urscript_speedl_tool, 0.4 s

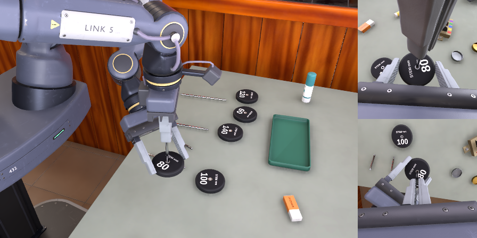R -34 447 534, 0 100 0, -9 0 -100, 4. L -34 523 534, 41 65 -64, -84 0 -54, 69. Camera 628, -1 61 79, 100 2 0

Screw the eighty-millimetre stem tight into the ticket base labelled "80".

speedl(in_tool([0.001, -0.001, 0.000, 0.01, 0.01, 2.08]), a=5) # right
rq_move(254) # right
speedl(in_tool([0.000, 0.000, 0.000, 0.00, 0.00, 0.00]), a=5) # left
rq_move(118) # left
